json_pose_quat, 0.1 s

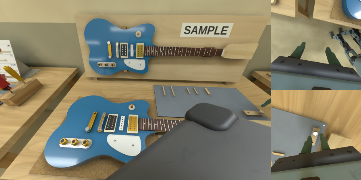R 47 -757 917, -1 0 -100, -99 10 1, 27. L 354 400 1031, 0 0 -100, -59 -81 0, 70. Base. Head -32 45. Camera 187 -43 1303, 60 -37 -71, -53 -85 0
{"right": {"position": [0.047, -0.757, 0.917], "rotation": [0.004, 0.670, -0.742, -0.001], "gripper": 0.027}, "left": {"position": [0.354, 0.400, 1.031], "rotation": [0.001, -0.950, 0.311, 0.002], "gripper": 0.070}, "base": [0.000, 0.000, 0.000], "head": [-0.557, 0.785]}

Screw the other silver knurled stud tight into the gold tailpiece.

{"right": {"position": [0.048, -0.757, 0.913], "rotation": [0.004, 0.670, -0.743, -0.001]}, "left": {"position": [0.355, 0.400, 1.031], "gripper": 0.069}, "head": [-0.555, 0.785]}
